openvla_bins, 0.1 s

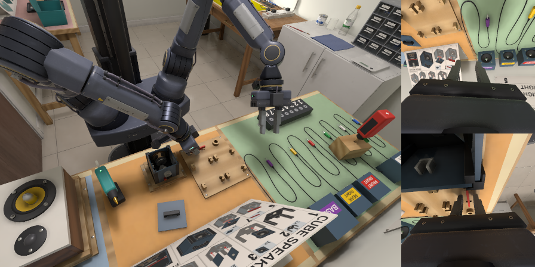R -23 56 733, 30 45 84, -47 -70 55, 23. L 217 -12 617, 2 98 17, 99 -5 15, 35. Base. Camera 627, 8 -64 -76

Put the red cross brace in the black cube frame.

128 128 128 128 128 128 7 128 128 128 128 128 128 82 128 128 128
